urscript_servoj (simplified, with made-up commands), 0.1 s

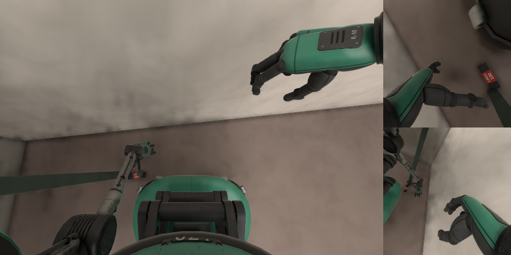R joints 78 90 -46 142 106 -57 -21, 420 -168 720, 0 1 -100, 34 94 1, 48, tips 15 15 124, 23 78 125, 7 78 125, -10 40 66, -22 39 59. L joints 17 2 1 59 -9 -41 -70, 344 308 148, -5 70 -72, -27 68 68, 96, tips 80 9 104, 27 -143 97, 4 -135 117, -18 -145 97, -33 -108 96. Torso joints 24. Base. Head 0 46. Camera 270 0 981, 27 0 -96, 0 -100 0
right: servoj([1.3691, 1.5659, -0.8014, 2.4762, 1.8492, -1.0014, -0.3712])
right: rq_move(127)
right: set_thumb([0.015, 0.015, 0.124])
right: set_index([0.023, 0.078, 0.125])
right: set_middle([0.007, 0.078, 0.125])
right: set_ring([-0.010, 0.040, 0.066])
right: set_little([-0.022, 0.039, 0.059])
left: servoj([0.3054, 0.0396, 0.0224, 1.0223, -0.1554, -0.7150, -1.2287])
left: rq_move(0)
left: set_thumb([0.080, 0.009, 0.104])
left: set_index([0.027, -0.143, 0.097])
left: set_middle([0.004, -0.135, 0.117])
left: set_ring([-0.018, -0.145, 0.097])
left: set_little([-0.033, -0.108, 0.096])
set_torso([0.024])
set_base([0.000, 0.000, 0.0000])
set_head([0.0001, 0.8004])

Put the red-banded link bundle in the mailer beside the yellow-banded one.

right: rq_move(126)
right: set_ring([-0.010, 0.039, 0.066])
right: set_little([-0.021, 0.039, 0.059])
left: servoj([0.3068, 0.0338, 0.0321, 1.0211, -0.1716, -0.7204, -1.3386])
left: set_ring([-0.018, -0.144, 0.098])
left: set_little([-0.034, -0.112, 0.095])
set_base([0.000, 0.000, 0.0002])
